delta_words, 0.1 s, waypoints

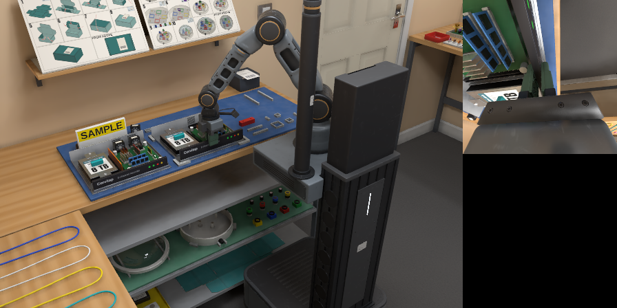R -97 889 1558, 1 100 1, 54 0 -84, 9. Base. Camera 1810, -1 52 85, 100 2 0

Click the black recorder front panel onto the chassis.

R down 10 tipleft 1 close 9 B500500500
